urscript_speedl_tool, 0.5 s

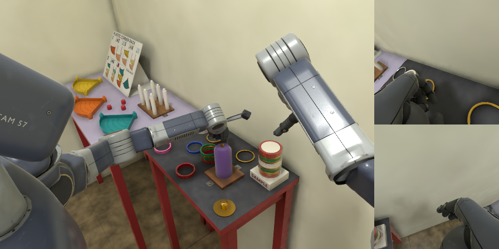R 215 399 508, -15 93 34, 96 21 -16, 96, tips 15 -12 123, 21 106 124, 4 106 125, -13 107 122, -28 104 102. L 67 676 865, 14 99 3, 1 3 -100, 7, tips 17 -31 106, 18 -63 108, 6 -44 74, -9 -39 65, -21 -39 59. Base. Camera 718, -7 55 83, 99 12 0

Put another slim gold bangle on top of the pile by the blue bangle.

speedl(in_tool([-0.001, 0.001, -0.001, 0.00, 0.00, 0.00]), a=5) # right
rq_move(0) # right
set_thumb([0.000, 0.000, 0.000]) # right
set_index([0.000, 0.000, 0.000]) # right
set_middle([0.000, 0.000, 0.000]) # right
set_ring([0.000, 0.000, 0.000]) # right
set_little([0.000, 0.000, 0.000]) # right
speedl(in_tool([0.119, 0.018, 0.048, -0.07, -0.13, 0.12]), a=5) # left
rq_move(236) # left
set_thumb([0.000, 0.000, 0.000]) # left
set_index([0.000, 0.000, 0.000]) # left
set_middle([0.000, 0.000, 0.000]) # left
set_ring([0.000, 0.000, 0.000]) # left
set_little([0.000, 0.000, 0.000]) # left
set_base([0.000, 0.000, 0.000])
